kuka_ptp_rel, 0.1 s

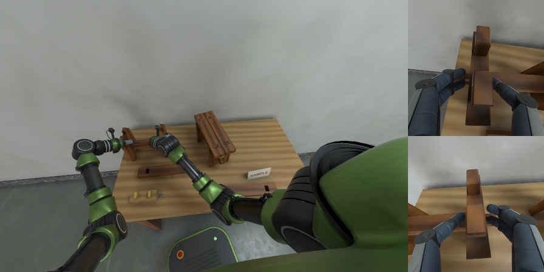R joints -27 16 95 8 -50 107, 690 20 912, 76 -18 -62, -22 -98 2, 38, tips 0 -28 145, 12 27 146, -12 27 146. L joints 13 25 83 56 -89 57, 733 227 905, 67 -18 -72, -23 -97 3, 38, tips 0 29 145, 12 -27 146, -12 -26 146. Torso joints 577. Base. Camera 107 -25 1578, 59 -22 -78, -35 -94 0

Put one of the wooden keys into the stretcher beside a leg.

R: PTP_REL {A1 -0.95, A2 -0.83, A3 2.64, A4 -1.18, A5 -1.71, A6 1.33}
R: GRIP(47.1)
R: SET_thumb({thumb_x 0.0, thumb_y 0.1, thumb_z 1.1})
L: PTP_REL {A1 0.45, A2 -0.90, A3 3.08, A4 0.21, A5 -1.58, A6 1.56}
L: GRIP(48.8)
L: SET_thumb({thumb_x 0.0, thumb_y -1.0, thumb_z 0.3})
